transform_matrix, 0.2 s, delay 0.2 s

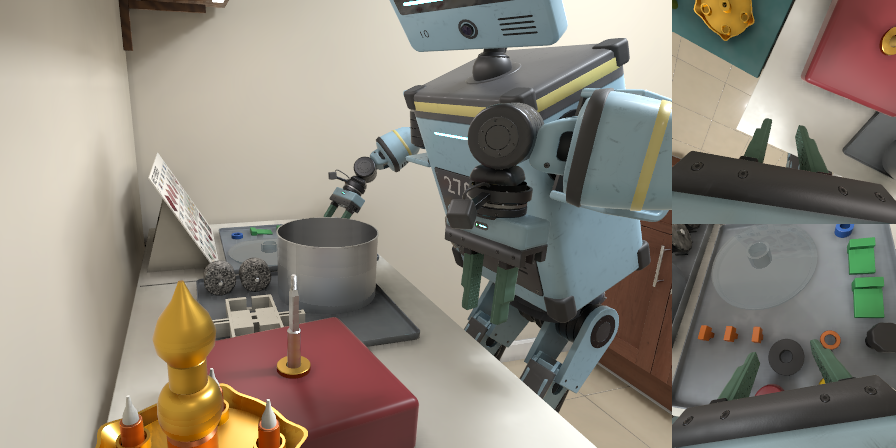R 188 -563 834, 59 10 -80, 16 -99 0, 71. L 351 332 1002, 1 -1 -100, 18 -98 1, 34. Base. Camera 731 752 1261, -38 -88 -28, -92 39 2
right matrix: 0.788 0.161 0.594 0.188 0.126 -0.987 0.100 -0.563 0.602 -0.004 -0.798 0.834; gripper: 0.071
left matrix: 0.983 0.182 0.007 0.351 0.182 -0.983 -0.006 0.332 0.006 0.007 -1.000 1.002; gripper: 0.034
base: 0.000 0.000 0.000

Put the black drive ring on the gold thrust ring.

right matrix: 0.789 0.161 0.593 0.192 0.126 -0.987 0.099 -0.561 0.602 -0.003 -0.799 0.804
left matrix: 0.983 0.182 0.007 0.351 0.182 -0.983 -0.006 0.332 0.005 0.007 -1.000 1.002
